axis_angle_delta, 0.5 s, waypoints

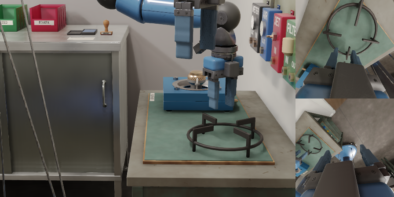R 650 -93 321, 0 0 -100, 0 -100 0, 94. L 570 267 112, 0 0 -100, -53 -85 0, 42. Base. Camera 1000 -901 475, -47 84 -28, 87 49 0

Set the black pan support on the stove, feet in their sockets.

right position: 0.0 0.0 0.0
left position: 2.6 -3.7 -1.2; rotation: -0.73 -0.68 -0.04 0.3
base: 0.0 0.0 0.0
